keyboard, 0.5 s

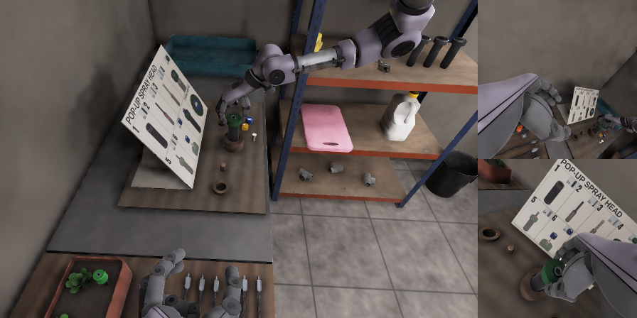R 7 576 724, 0 100 -1, -100 0 -9, 43, tips 15 17 124, 23 75 125, 5 75 125, -12 43 56, -28 40 51. L -29 333 129, 19 42 89, 98 0 -21, 52, tips 15 -14 125, 23 -80 126, 5 -81 125, -11 -40 66, -27 -37 60. Base. Camera 1563, 3 73 68, 100 -4 0

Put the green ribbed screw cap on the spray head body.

R> a1 e56 x15
